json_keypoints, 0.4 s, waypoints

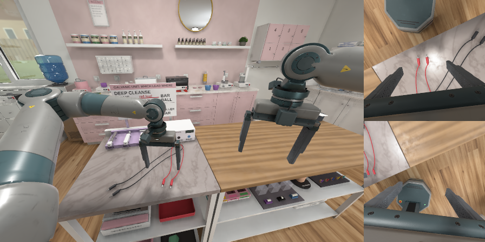R 512 -101 278, 0 0 -100, 0 -100 0, 128. L 464 254 126, -3 -6 -100, -26 96 -5, 128. Base. Camera 140 35 548, 82 33 -46, 37 -93 0
{"right": {"points": [512.5, -100.6, 398.5, 512.2, -26.8, 278.3, 512.2, -174.8, 278.6]}, "left": {"points": [467.8, 261.2, 245.6, 444.8, 325.6, 122.3, 483.8, 183.0, 129.4]}, "base": [0.0, 0.0, 0.000]}

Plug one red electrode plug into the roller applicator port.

{"right": {"points": [512.3, -100.5, 398.5, 512.2, -26.7, 278.4, 512.2, -174.7, 278.6]}, "left": {"points": [470.8, 263.4, 245.8, 451.8, 335.0, 125.8, 488.9, 191.7, 125.8]}, "base": [-0.2, 0.0, 0.000]}
